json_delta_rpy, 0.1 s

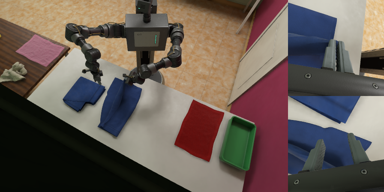R 481 -398 167, 0 0 -100, -98 -21 0, 43. L 445 -186 143, -49 -54 -69, -86 44 26, 4. Base. Camera 1193 -61 1272, -45 2 -89, 3 100 1

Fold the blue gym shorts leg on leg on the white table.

{"right": {"position": {"x": -0.9, "y": 0.2, "z": -0.1}}, "left": {"position": {"x": -0.3, "y": -0.9, "z": 0.0}, "rotation": {"roll": 0.0, "pitch": -0.1, "yaw": -0.5}, "grip": 0.00}, "base": {"forward": 0.1, "left": 0.0, "turn_left": -0.1}}
